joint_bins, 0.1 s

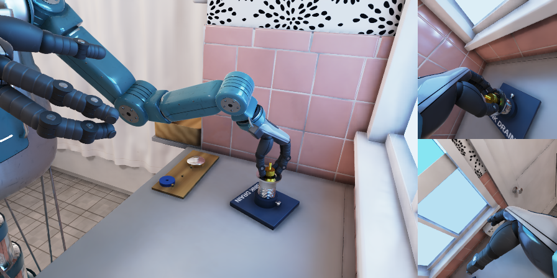R joints 40 -6 -31 134 -8 -109 112, 476 -20 395, 57 75 -33, 67 -66 -34, 96, tips 15 -12 123, 21 106 124, 4 106 125. L joints 40 18 -12 79 -7 -89 54, 585 376 110, 0 -1 -100, -63 -78 0, 26, tips 16 -25 125, 23 -67 126, 6 -66 125. Torso joints 371. Base. Camera 695 -228 469, -38 82 -43, 90 43 3

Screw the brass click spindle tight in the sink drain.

128 128 128 128 128 128 128 255 128 128 128 128 128 128 128 128 128 141 118 131 104 111 116 159 73 128 128 128 128 128 128 128 128 128 128 128 128 128
